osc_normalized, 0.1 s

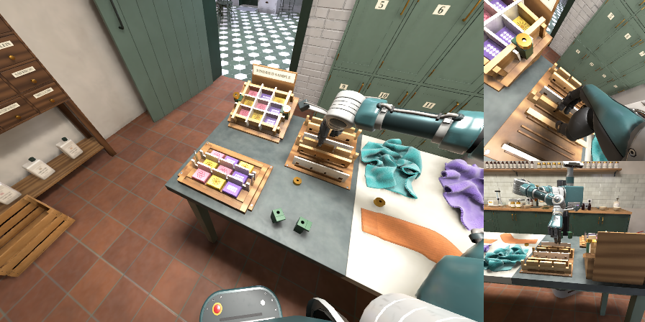R 567 -350 94, -2 -1 -100, 84 -54 -1, 21, tips 15 29 124, 23 65 125, 6 65 125, -10 40 66, -21 39 60. Base. Camera 129 -13 555, 63 -6 -78, -10 -99 0

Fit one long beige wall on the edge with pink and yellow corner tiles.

[0.014, -0.053, -0.023, 0.000, 0.000, 0.000, 0.57, 0.000, 0.000, 0.000, 0.000, 0.000, 0.000, 0.000, 0.000, 0.000, 0.000, 0.000, 0.000, 0.000, 0.000, 0.000, 0.000, 0.000, 0.000]
